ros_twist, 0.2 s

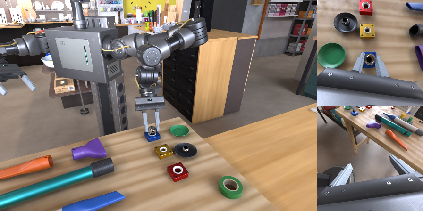R 470 5 157, 13 74 -66, 96 7 26, 110. L 386 548 41, 49 29 -82, 51 -86 0, 31. Camera 933 780 458, -83 -31 -47, -35 94 0

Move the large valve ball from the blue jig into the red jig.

right_twist: {linear: {x: 0.000, y: 0.000, z: 0.000}, angular: {x: 0.00, y: 0.00, z: 0.00}}
right_gripper: {position: 0.110}
left_twist: {linear: {x: 0.055, y: 0.053, z: 0.106}, angular: {x: -0.01, y: -0.02, z: 0.00}}
left_gripper: {position: 0.025}
